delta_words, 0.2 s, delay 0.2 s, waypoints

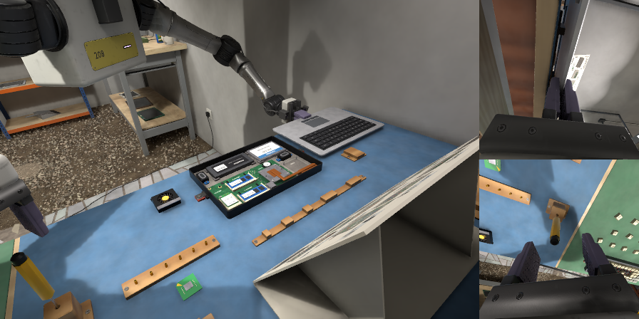R -290 222 189, 0 100 0, -44 0 -90, 65. L 219 394 877, 55 0 -83, 0 -100 0, 5. Base. Camera 406, -4 54 84, 100 7 0

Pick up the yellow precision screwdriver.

R right 2 down 5 away 2 tipaway 0 L right 0 tipaway 0 close 4 B500500500
